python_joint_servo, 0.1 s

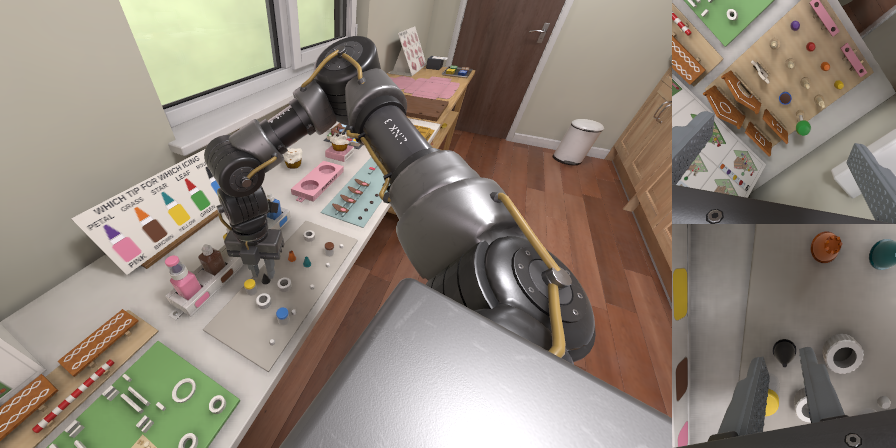R joints 110 37 -126 112 -62 6 39, 487 -286 36, 0 0 -100, -84 -54 0, 27. L joints 156 37 -132 115 -75 46 -159, 421 321 332, 0 0 -100, -72 69 1, 110. Torso joints 676. Base. Camera 101 -66 553, 45 -59 -67, -79 -61 0
right.servo_j([1.917, 0.637, -2.204, 1.954, -1.083, 0.110, 0.687])
right.gripper.move(0.027)
left.servo_j([2.726, 0.647, -2.310, 2.009, -1.305, 0.804, -2.776])
left.gripper.move(0.110)
torso.move(0.676)
base.move(0.000, 0.000, 0.000)

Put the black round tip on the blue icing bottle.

right.servo_j([1.878, 0.636, -2.209, 1.944, -1.066, 0.075, 0.679])
left.servo_j([2.727, 0.648, -2.310, 2.011, -1.305, 0.804, -2.775])
